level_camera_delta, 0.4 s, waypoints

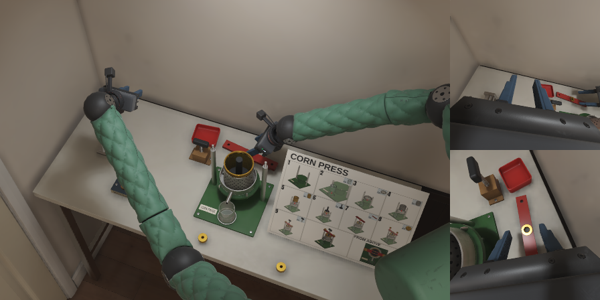R 89 1590 1124, -50 82 27, 48 0 87, 57. L -296 1346 1161, 29 57 77, 94 -1 -35, 34. Base. Camera 2482, -1 82 57, 100 1 0

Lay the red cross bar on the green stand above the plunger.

R487553507500500500491 L500500500500500500500 B500500500
